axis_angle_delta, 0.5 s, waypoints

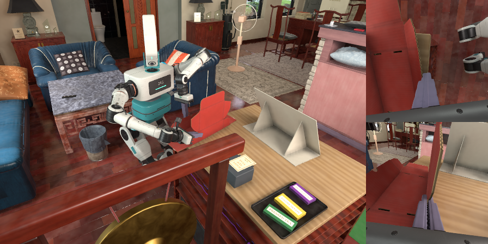R 585 -113 909, 12 92 -38, 99 -13 1, 2. L 405 -29 909, 16 -1 -99, -98 10 -16, 0. Base. Camera 1247 -995 1680, -57 63 -53, 74 67 0

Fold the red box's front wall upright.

right position: -0.9 0.7 -0.4; rotation: 0.28 0.80 0.53 3.2; gripper: 0.0
left position: 5.3 -0.6 -0.2; rotation: 0.09 1.00 -0.01 9.2; gripper: 0.0
base: 0.0 0.0 0.0
